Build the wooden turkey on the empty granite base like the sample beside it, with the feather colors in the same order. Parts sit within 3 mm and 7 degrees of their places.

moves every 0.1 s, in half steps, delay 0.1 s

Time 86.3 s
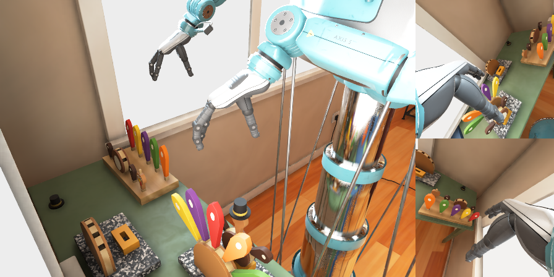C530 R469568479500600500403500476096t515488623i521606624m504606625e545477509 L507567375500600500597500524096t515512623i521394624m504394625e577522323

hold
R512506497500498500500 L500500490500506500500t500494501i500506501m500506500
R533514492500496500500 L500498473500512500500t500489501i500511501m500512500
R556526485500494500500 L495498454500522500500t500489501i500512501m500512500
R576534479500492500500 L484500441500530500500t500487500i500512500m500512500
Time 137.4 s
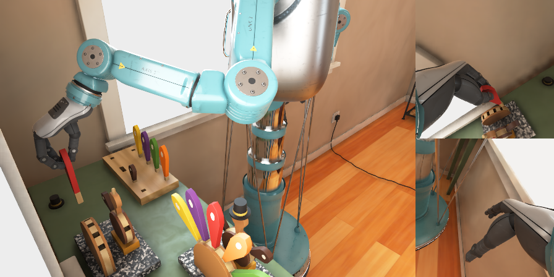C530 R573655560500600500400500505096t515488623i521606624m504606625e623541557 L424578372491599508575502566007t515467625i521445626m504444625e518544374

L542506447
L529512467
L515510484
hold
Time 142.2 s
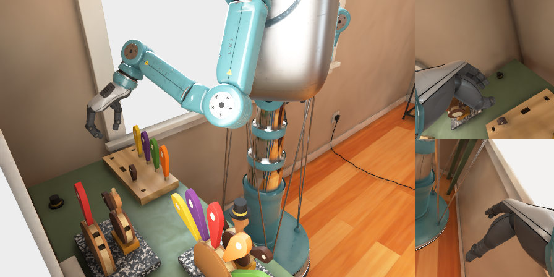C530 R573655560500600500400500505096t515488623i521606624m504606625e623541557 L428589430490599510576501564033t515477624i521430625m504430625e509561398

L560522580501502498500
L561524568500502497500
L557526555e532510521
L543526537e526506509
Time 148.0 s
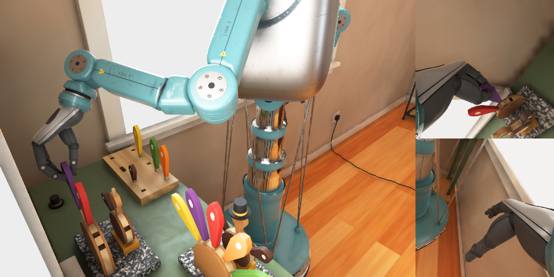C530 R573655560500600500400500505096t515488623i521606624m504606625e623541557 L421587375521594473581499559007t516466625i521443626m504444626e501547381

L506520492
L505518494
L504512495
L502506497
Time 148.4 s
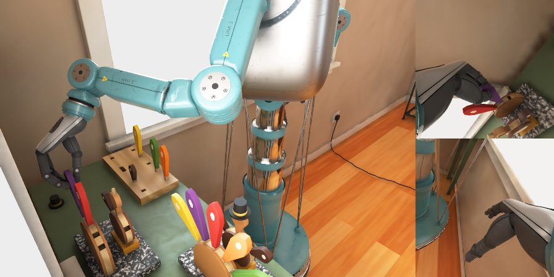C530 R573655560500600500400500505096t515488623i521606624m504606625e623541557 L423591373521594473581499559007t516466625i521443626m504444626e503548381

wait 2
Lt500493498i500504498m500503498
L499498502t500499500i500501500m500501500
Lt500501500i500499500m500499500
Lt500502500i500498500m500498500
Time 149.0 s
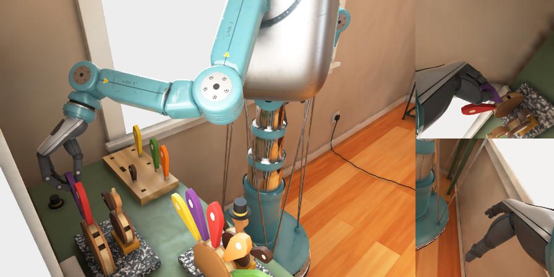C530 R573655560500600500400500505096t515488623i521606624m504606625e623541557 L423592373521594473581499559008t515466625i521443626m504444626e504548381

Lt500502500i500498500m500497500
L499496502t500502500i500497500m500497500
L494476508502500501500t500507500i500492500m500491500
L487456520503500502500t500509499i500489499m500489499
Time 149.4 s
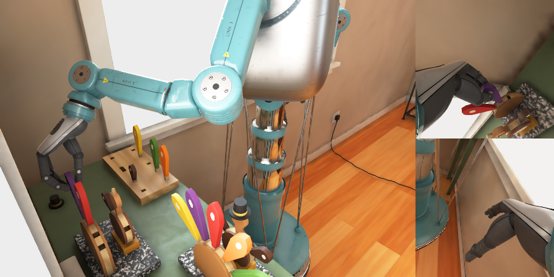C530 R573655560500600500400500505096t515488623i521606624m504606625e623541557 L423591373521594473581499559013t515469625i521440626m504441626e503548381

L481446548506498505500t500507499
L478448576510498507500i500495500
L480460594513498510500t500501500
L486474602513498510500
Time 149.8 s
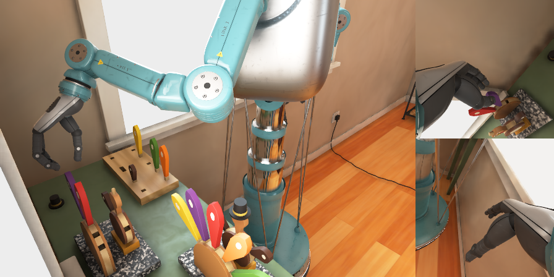C530 R573655560500600500400500505096t515488623i521606624m504606625e623541557 L419581383517596477580500560032t515477624i521430625m504430625e498548384

L496486606513498510500
L502496608513498510500e483524547
L509504609513498510500
L514510608513500510500
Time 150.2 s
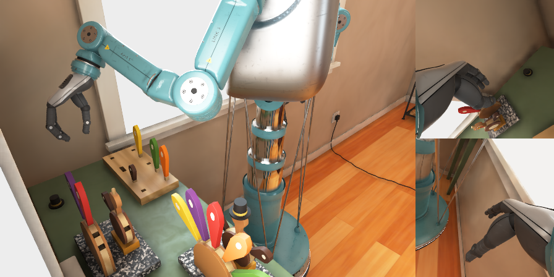C530 R573655560500600500400500505096t515488623i521606624m504606625e623541557 L417578406510599487579500561032t515477624i521430626m504430625e493553394

L521516606513500510500
L526522602513498510500
L533528599513498510500
L539532599513498510500e529528544
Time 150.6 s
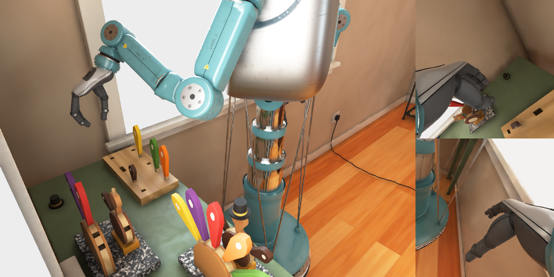C530 R573655560500600500400500505096t515488623i521606624m504606625e623541557 L421581429503600496579500562032t515477624i521430626m504430625e494560405

L542538594513498510500
L547542587513498510500
L547546577513498510500
L542546564511500508500
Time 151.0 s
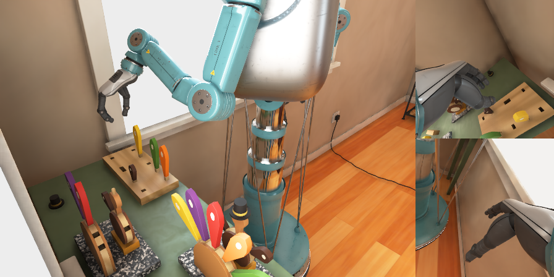C530 R573655560500600500400500505096t515488623i521606624m504606625e623541557 L430589450496600505578500563032t515477624i521430626m504430625e501566415

L531542543506500505500
L519532524503500502500
L509518512
hold
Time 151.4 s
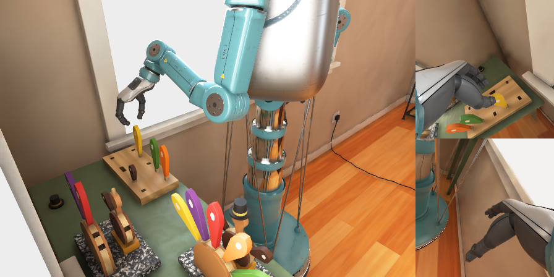C530 R573655560500600500400500505096t515488623i521606624m504606625e623541557 L437597460491599510578500563032t515477624i521430626m504430625e509568419

hold
hold
L500518500t500495500i500506500m500505500e500500493
L502536501e503500492
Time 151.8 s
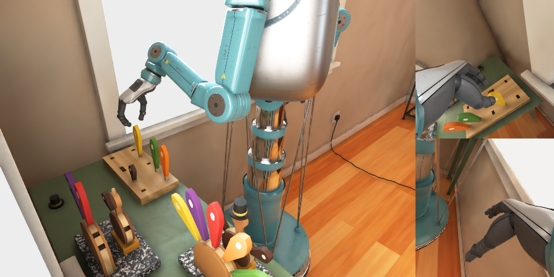C530 R573655560500600500400500505096t515488623i521606624m504606625e623541557 L437598461491599511578500563032t515477624i521430626m504430625e510569419

L502544501t500495500i500506500m500505500
L500542500t500495500i500506500m500505500
L500532500t500496500i500506500m500505500
L500520500t500496500i500506500m500505500
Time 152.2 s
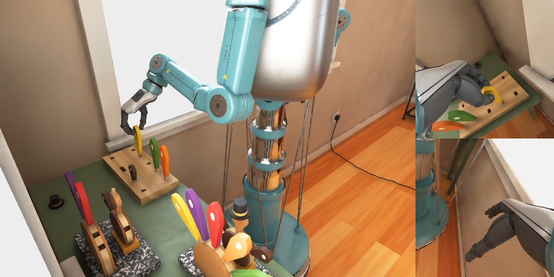C530 R573655560500600500400500505096t515488623i521606624m504606625e623541557 L437607461491599510578500563019t515470624i521438626m504436625e511569419

L500510500t500496500i500506500m500505500
Lt500496500i500506500m500505500
Lt500495500i500506500m500505500
Lt500501500i500501499m500505500
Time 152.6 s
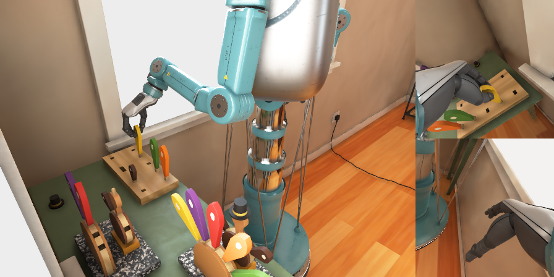C530 R574655560500600500400500505096t515488623i521606624m504606625e623541557 L437609461491599511578500563010t515467625i521443626m504442626e512569419

Lt500496498i500504498m500501499
Lt500491497i499507497m500501498
L500500500t501485495i499509497m500501498
L500492500m501503498
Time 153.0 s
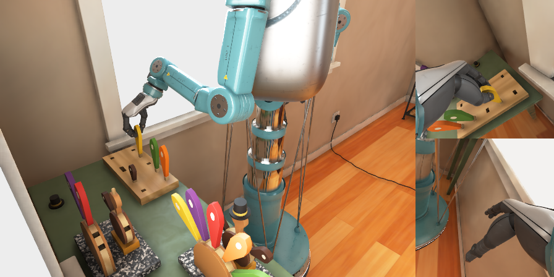C530 R573655560500600500400500505096t515488623i521606624m504606625e623541557 L437609461491599511578500563009t515467624i521445626m504443625e512569419

L500480500
L497464498498500499500t502487497
L493454490495500496500
L475456464486500489500
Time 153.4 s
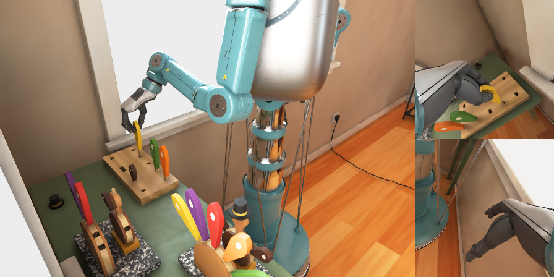C530 R573655560500600500400500505096t515488623i521606624m504606625e623541557 L437604460492599510578500563008t515466624i521445626m505443625e511569419

L456464435477498480500e436482489
L447472421472498477500
L446478415471500476500
L447482413470500477500
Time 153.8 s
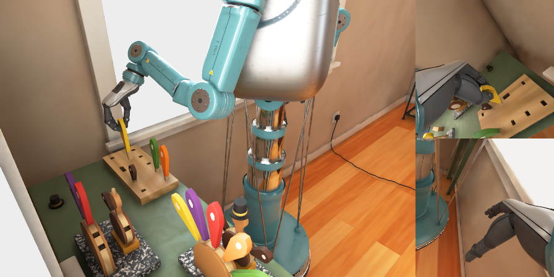C530 R573655560500600500400500505096t515488623i521606624m504606625e623541557 L429597446505600493577500564008t515466625i521444626m505443625e500566417

L448484412471498479500
L448488412471498479500
L450492410471500479500
L452496410471500479500
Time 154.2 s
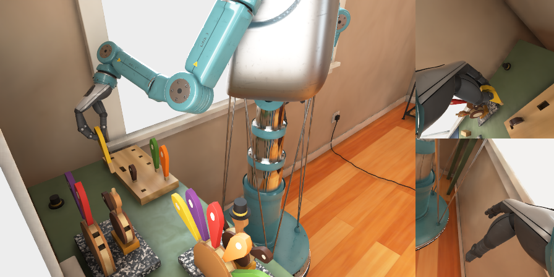C530 R573655560500600500400500505096t515488623i521606624m504606625e623541557 L418593426522593472577501564008t515466625i521444626m505443625e487559414

L456498408471500479500e452462484
L460504406471500479500e456462485
L466510405471500479500
L481518411474500481500
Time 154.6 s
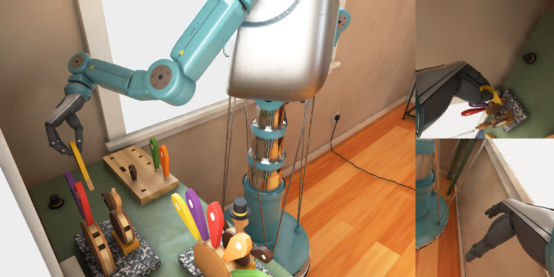C530 R573655560500600500400500505096t515488623i521606624m504606625e623541557 L409593405537580453577502564008t515466625i521444626m505443625e477551411

L494524424478500483500
L507524443486500489500
L512520464494500495500
L510514483
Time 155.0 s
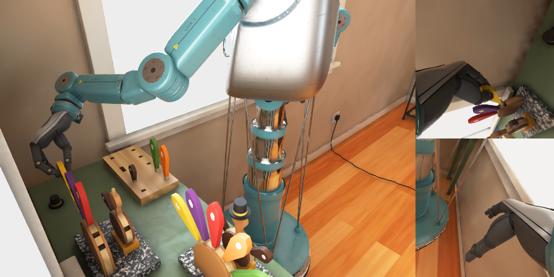C530 R573655560500600500400500505096t515488623i521606624m504606625e623541557 L409597390546568443577502564008t515466625i521444626m505443625e473548410

hold
hold
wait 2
L501500498500498503500
L501500498504496505500
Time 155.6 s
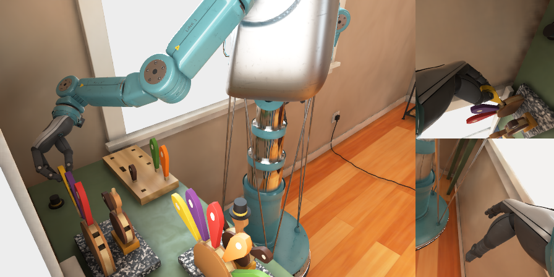C530 R573655560500600500400500505096t515488623i521606624m504606625e623541557 L410599389546568443577502564008t515466625i521444626m505443625e474548409

L501500498504496505500t503487496i500510497m500504499
L503500500502498504500
L504502498500498503500
L505504494
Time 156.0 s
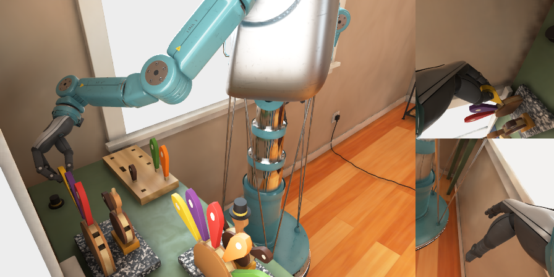C530 R573655560500600500400500505096t515488623i521606624m504606625e623541557 L410599389544571445575504566008t516466625i522444626m505443625e475549408

L505506494
L505506494
L506508492
L510512487
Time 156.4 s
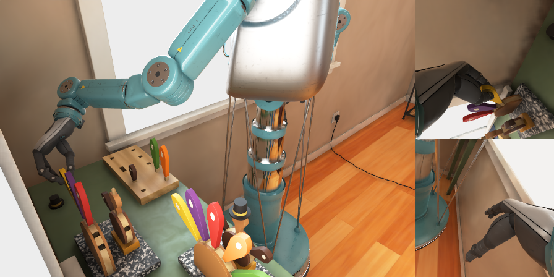C530 R573655560500600500400500505096t515488623i521606624m504606625e623541557 L411600388544571445575504566007t516466625i522445626m505443625e476549407

L516516482
L516516479
L512514484
L510510490
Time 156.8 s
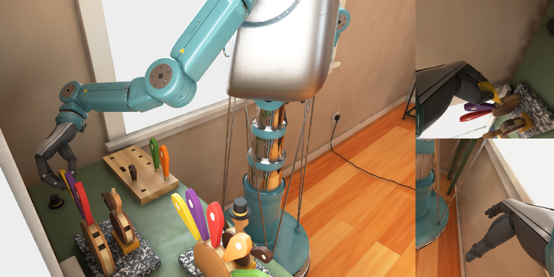C530 R573655560500600500400500505096t515488623i521606624m504606625e623541557 L413602385544571445575504566007t517466625i522444626m505443625e478550406

L508506493
L505504494
L504504495
hold
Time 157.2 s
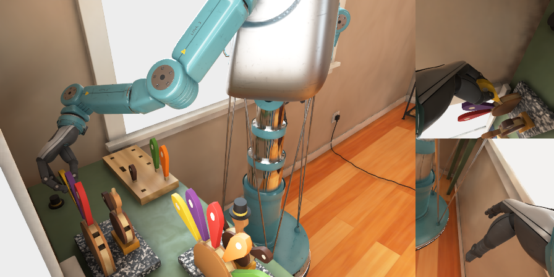C530 R573655560500600500400500505096t515488623i521606624m504606625e623541557 L414603384544571445575504566007t517466625i522444626m505443625e479550405

hold
L498498503
L493492510500500500500
L490488510
L493490510
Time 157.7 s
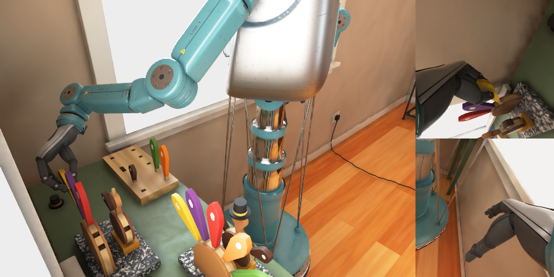C530 R573655560500600500400500505096t515488623i521606624m504606625e623541557 L413602385544571446575504566007t517466625i522444626m505443625e478550406

L496494505500502500500
L502498501502504501500
L504498498502506501500
L504498498502508501500
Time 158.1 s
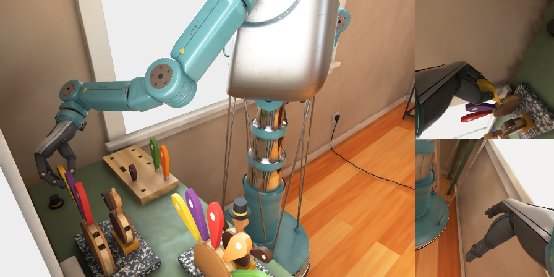C530 R573655560500600500400500505096t515488623i521606624m504606625e623541557 L412601386543572445576504565007t517466625i522444626m505443625e478550405

L504500498502506501500
L502500497502504501500
L501500498
hold
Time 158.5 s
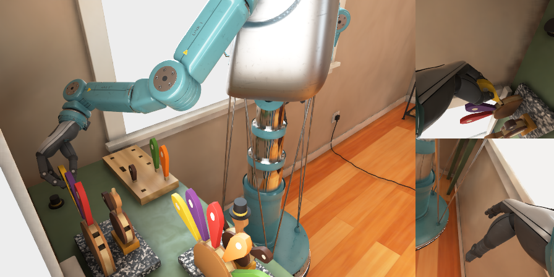C530 R573655560500600500400500505096t515488623i521606624m504606625e623541557 L413601385540573444579504562007t517466625i522444626m505443625e480550403

hold
L503500500t500488496i498510496
L504500498500498503500
L504502495
L505504494
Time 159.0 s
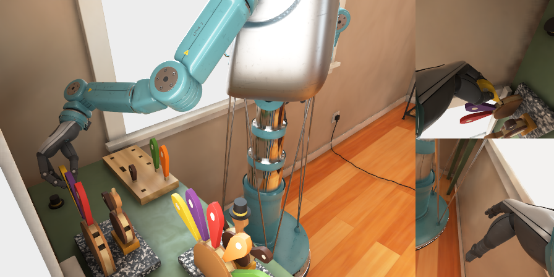C530 R573655560500600500400500505096t515488623i521606624m504606625e623541557 L414601385540573444578505562008t516466625i521445626m504443625e481550402

L505506494
L505506496
L508508493
L510510487
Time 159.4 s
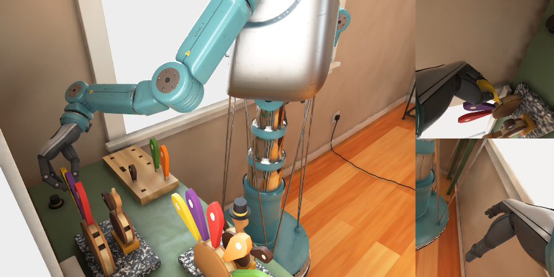C530 R573655560500600500400500505096t515488623i521606624m504606625e623541557 L415602384539573445578505562008t516466625i521445626m504443625e482551401

L511512486
L511514486
L510512487
L507508490
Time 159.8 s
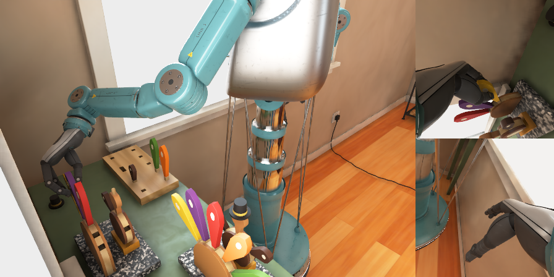C530 R573655560500600500400500505096t515488623i521606624m504606625e623541557 L417605381539573445578505562008t516466625i521445626m504443625e484551399

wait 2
L500500500
hold
Lt501490497i500507497m500502499
Lt500497499i500502499m500501500
L499498502t500501500i500499500m500499500
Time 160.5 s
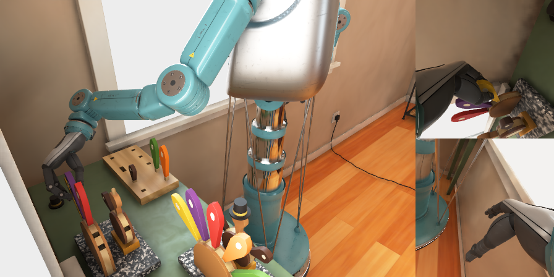C530 R573655560500600500400500505096t515488623i521606624m504606625e623541557 L418606380539573445578505562008t516467625i521445626m504443625e485551399

Lt500501500m500499500
Lt500502500i500498500m500498500
Lt500502500i500498500m500497500
L499498502t500505500i500493500m500494500
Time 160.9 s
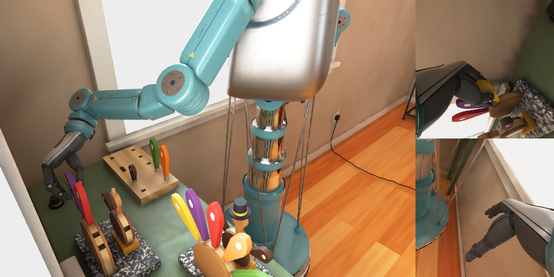C530 R573655560500600500400500505096t515488623i521606624m504606625e623541557 L418605380539573445578505562011t516469625i521443626m504442626e485551399

L489482512t500510500i500487500m500489500
L480460523497500500500t500508500
L483436530496500499500t500504500
L495418534495500496500
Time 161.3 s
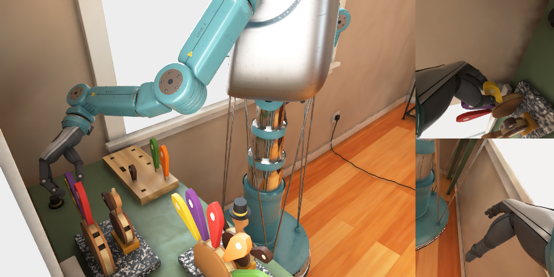C530 R573655560500600500400500505096t515488623i521606624m504606625e623541557 L415601383539573444578506562030t516477625i521432626m504432626e483551400

L517414540494498495500e490486490
L536424549494498495500e507512510
L547448555494500495500e536558562
L557472555495498494500e553576599
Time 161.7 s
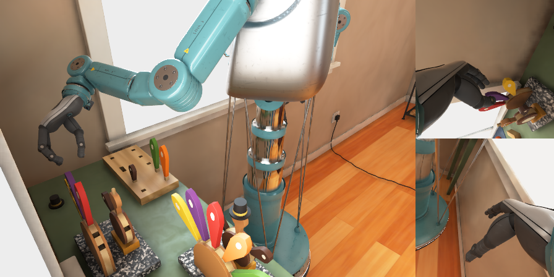C530 R573655560500600500400500505096t515488623i521606624m504606625e623541557 L418584391541570441578507562033t516477625i521429626m504430626e482550400

L563496557494496491500e554564602
L558522566493496490500e549546591
L552548571493498490500e545534581
L541564573493498492500
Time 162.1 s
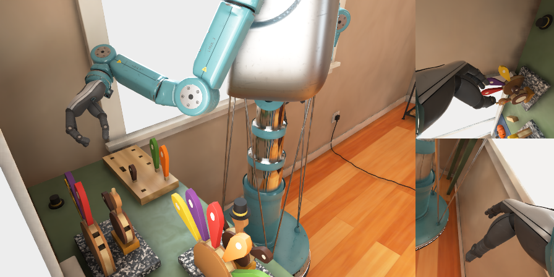C530 R574655560500600500400500505096t515488623i521606624m504606625e623541557 L430582404545566440578505563033t516477625i521429626m504430626e493563420

L531576568494498491500
L523584562494500491500
L515584556494500491500
L511580548496500492500
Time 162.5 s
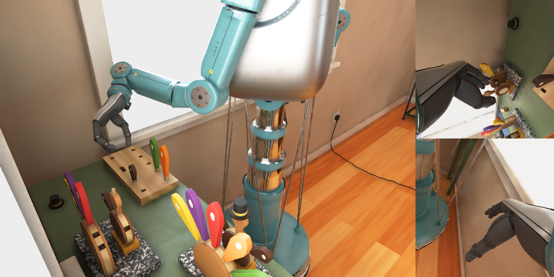C530 R573655560500600500400500505096t515488623i521606624m504606625e623541557 L438597418550560437577503563033t516477625i521429626m504430626e498566432

L507568538499500494500
L502552524500500497500
L499534512501500498500
hold
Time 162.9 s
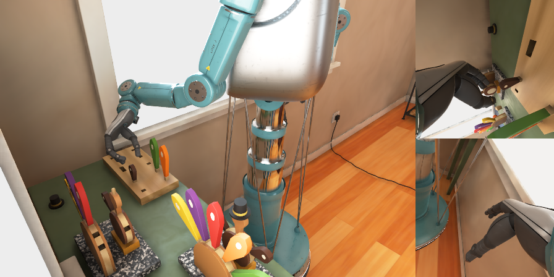C530 R573655560500600500400500505096t515488623i521606624m504606625e623541557 L440612426553555435577501564033t516477625i521429626m504430626e496565441

hold
L501500498
hold
hold
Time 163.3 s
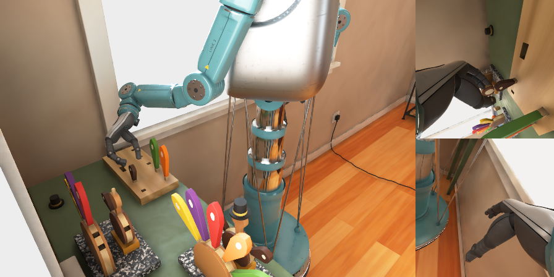C530 R574655560500600500400500505096t515488623i521606624m504606625e623541557 L439613427553556436577500564033t516477625i521429626m504430626e495565442

L500514500500502500500t500496500i500505500m500503500
L500530500t500493500i500508500m500506500
L500536500500502500500
L498534499500502500500t499494499i500508499m500506499
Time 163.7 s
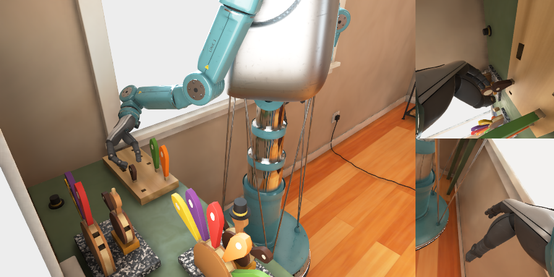C530 R573655560500600500400500505096t515488623i521606624m504606625e623541557 L440617427552556435578500563026t516474625i521433626m504432626e495564442

L499526502t499495499i500508499m500506499
L499518502t500496500i500507500m500505500
Lt500497500i500505500m500505500
L500502500t500501500i500501499m500504500
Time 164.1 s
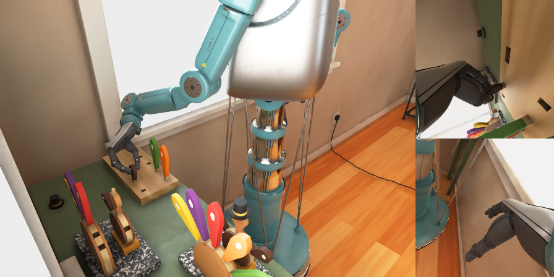C530 R573655560500600500400500505096t515488623i521606624m504606625e623541557 L439622427552555435578500562012t515468624i521442626m504440625e493563444

Li500500499m500505500
Lm500505500
Lm500505500
Lt500497500m500500499
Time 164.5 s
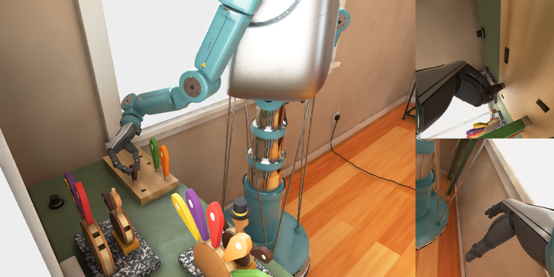C530 R573655560500600500400500505096t515488623i521606624m504606625e623541557 L439623427552556435578500562011t515469624i522443625m504444626e492563444

Lt501492498i499503499m500501499
L500492500t501488497i499506498m500502498
L500482500t501488497i499507498m500504498
L500464500502500501500i500507498m500505498
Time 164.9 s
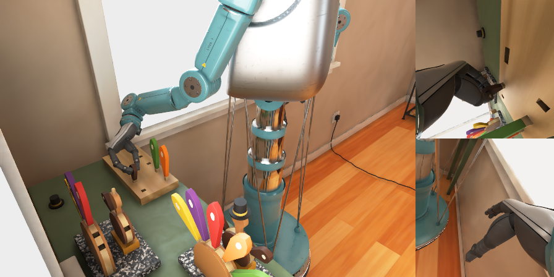C530 R573655560500600500400500505096t515488623i521606624m504606625e623541557 L439622427552556435578500562008t515467624i521443625m504444625e493563444

L505448496505500504500
L516438482511500508500
L529432467518498513500
L541430448522498517500
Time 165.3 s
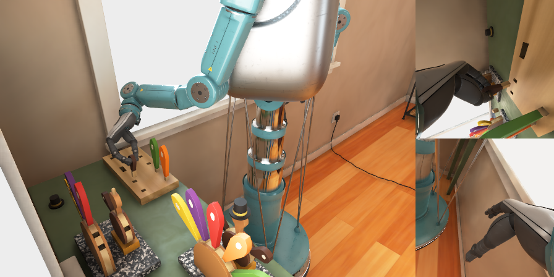C530 R573655560500600500400500505096t515488623i521606624m504606625e623541557 L440612426549560438578500562007t515467624i521444625m504445625e499567439

L551434431526500519500
L555444419526500519500
L554452411526498519500e583498422
L550464405526498519500e583488425
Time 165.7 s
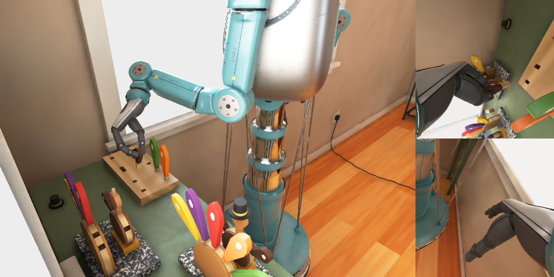C530 R573655560500600500400500505096t515488623i521606624m504606625e623541557 L450599413540577451578499562008t515467624i521444625m504445625e517570424

L547474400526500522500
L542482397526500522500e589470431
L537490393527498520500e582464436
L528502391526498519500e574462451
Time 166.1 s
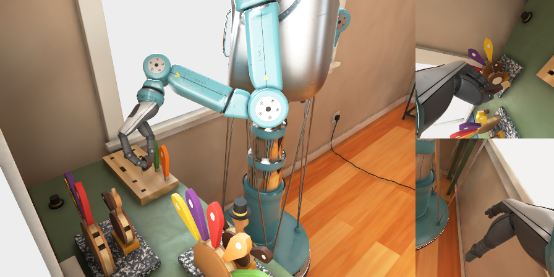C530 R574655560500600500400500505096t515488623i521606624m504606625e623541557 L460594392527591468578498562008t515467624i521444625m504445625e536566408

L523512392526500522500
L517522393526500522500
L510530393527498520500
L500538403526498519500
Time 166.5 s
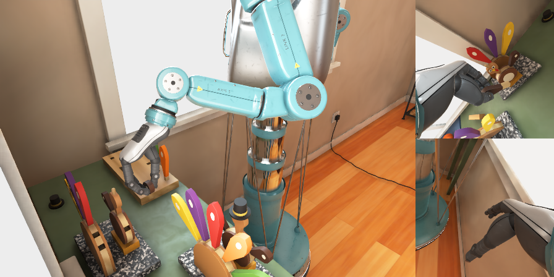C530 R574655560500600500400500505096t515488623i521606624m504606625e623541557 L464596370513598488578498562007t515467624i521444625m504445625e549558399

L492542417523500520500
L487540440516500515500
L484532468510500507500
L486522489505500504500
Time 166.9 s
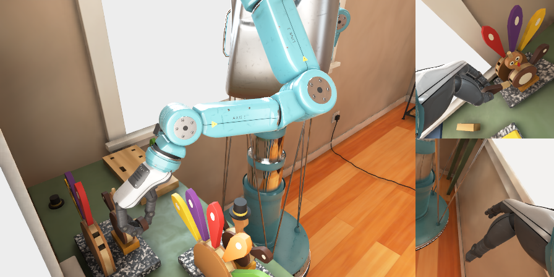C530 R573655560500600500400500505096t515488623i521606624m504606625e623541557 L463604352500600505578497562007t515467624i521444625m504445625e549554393

hold
hold
hold
hold
